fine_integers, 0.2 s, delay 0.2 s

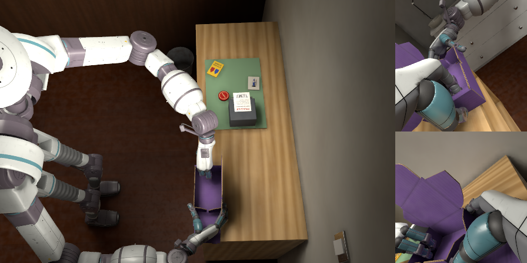R 684 -236 839, 1 98 -22, 100 -2 -4, 119, tips 22 -11 152, 30 133 151, 6 132 154. L 686 -62 834, 9 -2 -100, 1 100 -2, 5, tips 22 -47 150, 30 -71 152, 6 -73 152. Base. Camera 687 -597 2393, -2 42 -91, 100 -2 -3
68432,-23559,83886,-13990,-13286,-10710,11900,2162,-1102,15166,2967,13260,15113,560,13150,15398,68619,-6199,83372,176,30527,-242,464,2184,-4722,15048,2963,-7141,15204,597,-7311,15219,0,0,0

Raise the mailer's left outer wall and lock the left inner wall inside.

68375,-23284,83808,-13990,-13284,-10676,10645,2213,572,15609,2960,12550,15336,563,12071,15525,68636,-5932,83295,74,30435,-3162,0,2382,-6206,14533,2963,-6243,14964,603,-6741,15058,2,3,-1
